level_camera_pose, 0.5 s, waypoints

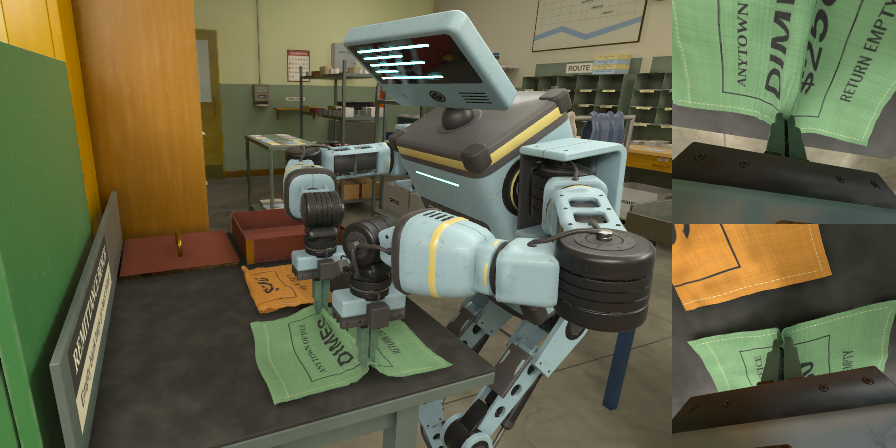R -25 429 832, 1 100 0, 94 -1 35, 3. L 58 429 647, 0 100 0, 94 0 34, 2. Base. Camera 468, 0 29 96, 100 -1 0
R494607458501600500594499535003 L514607412500600500594500534002 B500500500

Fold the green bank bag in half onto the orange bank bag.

R493578465501600500594499535004 L513578419500600500594500534000
